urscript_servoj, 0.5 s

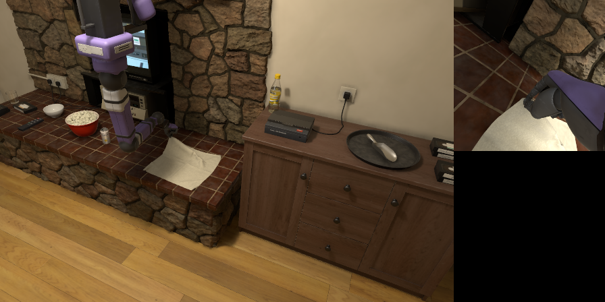R joints -14 0 94 18 -55 -2, 476 77 119, 3 0 -100, 100 -4 3, 0, tips 18 51 119, 16 65 122, 6 38 83, -8 29 64, -17 31 56. Torso joints 164. Base. Camera -981 -1037 1241, 75 35 -56, 45 -89 3
servoj([-0.2502, -0.0065, 1.6452, 0.3114, -0.9632, -0.0288])
rq_move(255)
set_thumb([0.018, 0.051, 0.119])
set_index([0.016, 0.065, 0.122])
set_middle([0.006, 0.038, 0.083])
set_ring([-0.008, 0.029, 0.064])
set_little([-0.017, 0.031, 0.056])
set_torso([0.164])
set_base([0.000, 0.000, 0.0000])

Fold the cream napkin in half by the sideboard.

servoj([-0.4521, -0.2677, 1.9314, 0.5280, -0.8967, -0.0644])
set_thumb([0.022, 0.084, 0.093])
set_index([0.022, 0.029, 0.104])
set_middle([0.007, 0.036, 0.080])
set_ring([-0.008, 0.029, 0.063])
set_little([-0.016, 0.031, 0.057])
